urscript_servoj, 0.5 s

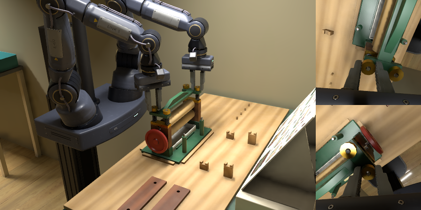R joints -34 19 -16 106 -16 63 -119, 402 -126 204, 1 0 -100, -56 -83 -1, 23. L joints -68 52 -77 95 32 71 88, 452 104 203, 0 0 -100, -98 -18 0, 23. Torso joints 554. Base. Camera 995 -989 691, -50 76 -42, 84 54 -5
servoj([-0.6012, 0.3277, -0.2718, 1.8475, -0.2748, 1.1034, -2.0737]) # right
rq_move(201) # right
servoj([-1.1826, 0.8991, -1.3412, 1.6542, 0.5535, 1.2440, 1.5415]) # left
rq_move(201) # left
set_torso([0.554])
set_base([0.000, 0.000, 0.0000])

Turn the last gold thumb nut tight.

servoj([-0.7702, 0.3525, -0.4824, 1.8443, -0.1989, 1.0924, -1.1119]) # right
rq_move(227) # right
servoj([-1.0916, 0.7286, -1.0936, 1.6488, 0.3149, 1.1663, 0.7080]) # left
rq_move(227) # left
set_torso([0.553])
set_base([0.000, 0.000, -0.0001])
